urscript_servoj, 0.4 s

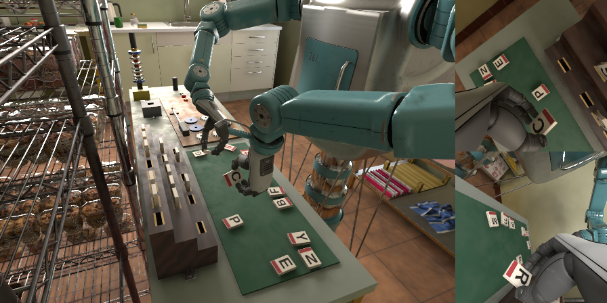R joints 82 39 -112 99 -40 24 63, 420 -42 112, 35 40 -85, -52 84 18, 28, tips 14 22 125, 21 65 126, 4 66 125. L joints 80 49 -99 116 -103 61 -9, 402 120 128, 13 -78 -61, 18 -59 79, 28, tips 14 -23 125, 21 -66 126, 4 -65 126. Torso joints 353. Base. Camera 597 563 501, -30 -79 -53, -94 33 3
servoj([1.4320, 0.6838, -1.9580, 1.7243, -0.7031, 0.4129, 1.0937]) # right
rq_move(180) # right
set_thumb([0.014, 0.022, 0.125]) # right
set_index([0.021, 0.065, 0.126]) # right
set_middle([0.004, 0.066, 0.125]) # right
servoj([1.3903, 0.8523, -1.7352, 2.0179, -1.7936, 1.0723, -0.1633]) # left
rq_move(180) # left
set_thumb([0.014, -0.023, 0.125]) # left
set_index([0.021, -0.066, 0.126]) # left
set_middle([0.004, -0.065, 0.126]) # left
set_torso([0.353])
set_base([0.000, 0.000, 0.0000])

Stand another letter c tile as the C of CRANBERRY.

servoj([1.3753, 0.7244, -1.9245, 1.7898, -0.7351, 0.2422, 1.0445]) # right
rq_move(219) # right
set_thumb([0.014, 0.028, 0.124]) # right
set_index([0.021, 0.060, 0.124]) # right
set_middle([0.004, 0.064, 0.125]) # right
servoj([1.3183, 0.9714, -1.6450, 1.9462, -1.5889, 0.8958, -0.2548]) # left
rq_move(219) # left
set_thumb([0.014, -0.029, 0.124]) # left
set_index([0.021, -0.064, 0.125]) # left
set_middle([0.004, -0.062, 0.125]) # left
